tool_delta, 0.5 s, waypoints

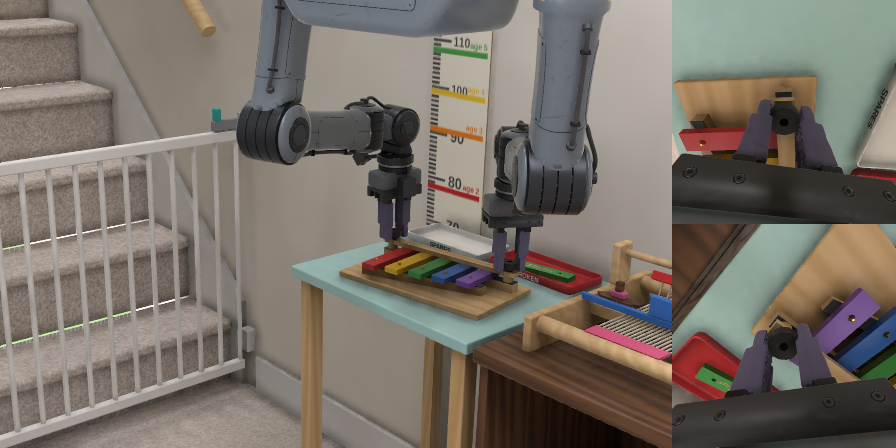R 310 557 1556, 0 100 1, -99 0 -13, 28. L 117 556 1729, 1 100 0, 82 -1 58, 28. Base. Camera 622, 0 30 95, 100 -1 0

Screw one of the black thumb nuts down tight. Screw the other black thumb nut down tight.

R500500500500500553472 L501500500500500553473 B500500500
